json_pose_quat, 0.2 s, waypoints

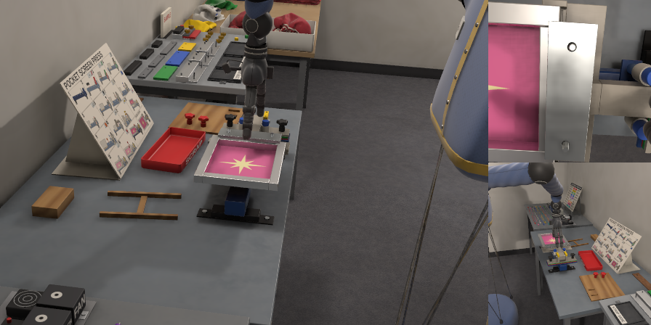R 604 -294 168, 0 1 -100, -4 -100 -1, 152, tips 0 -91 177, 15 87 179, -15 86 179. Base. Camera 487 1346 801, 7 -90 -42, -99 -10 5
{"arm": {"position": [0.604, -0.294, 0.168], "rotation": [0.003, -1.000, 0.018, -0.002], "gripper": 0.152, "thumb": [0.000, -0.091, 0.177], "index": [0.015, 0.087, 0.179], "middle": [-0.015, 0.086, 0.179]}, "base": [0.000, 0.000, 0.000]}

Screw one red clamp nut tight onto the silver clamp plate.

{"arm": {"thumb": [0.000, -0.090, 0.176], "index": [0.015, 0.088, 0.178], "middle": [-0.015, 0.088, 0.178]}}
